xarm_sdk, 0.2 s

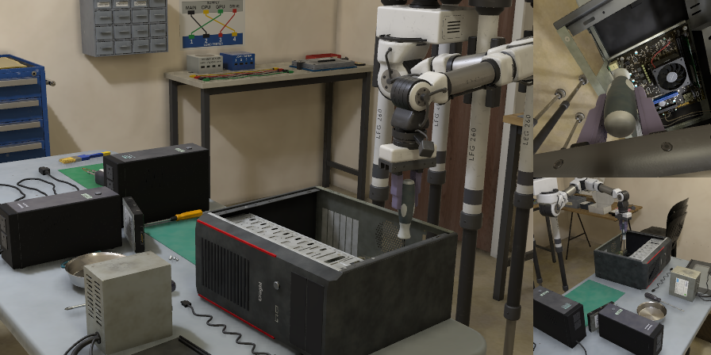R 593 303 233, 0 0 -100, 97 -26 0, 31. Base. Camera 1837 1256 731, -64 -71 -28, -75 67 1
arm.set_servo_cartesian([593.0, 302.6, 233.4, -180.0, -0.3, 75.1])
arm.set_gripper_position(239)
base.move(0.0, 0.0, 0.0)

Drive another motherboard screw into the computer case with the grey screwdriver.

arm.set_servo_cartesian([590.5, 304.0, 229.4, -179.8, -0.4, 43.0])
arm.set_gripper_position(167)
base.move(0.0, -0.1, 0.0)
